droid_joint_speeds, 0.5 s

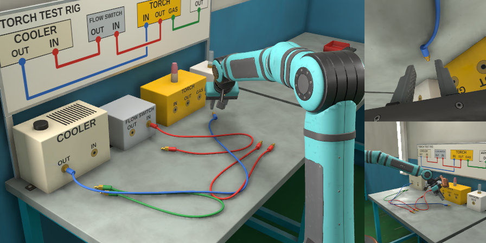R joints 58 10 101 -10 36 17, 462 -691 66, 20 -51 -84, 93 36 0, 32. Camera 219 771 750, 22 -86 -45, -97 -26 2

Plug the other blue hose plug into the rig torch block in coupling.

[0.01, 0.06, 0.00, 0.02, -0.06, -0.05, 0.71]
